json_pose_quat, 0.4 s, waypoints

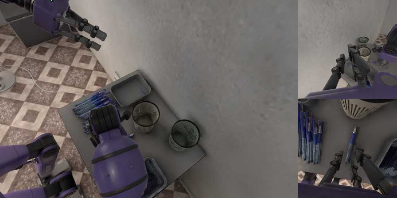R 405 -114 657, 0 0 -100, 4 -100 0, 28. L 512 116 949, 62 -64 -46, -72 -70 0, 17. Camera 372 -296 1347, 33 34 -88, 82 -57 8
{"right": {"position": [0.405, -0.114, 0.657], "rotation": [0.001, 1.000, 0.018, 0.001], "gripper": 0.028}, "left": {"position": [0.512, 0.116, 0.949], "rotation": [0.202, 0.787, -0.333, 0.478], "gripper": 0.017}}

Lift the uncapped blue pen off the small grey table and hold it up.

{"right": {"position": [0.404, -0.119, 0.633], "rotation": [0.001, 1.000, 0.014, 0.002]}}
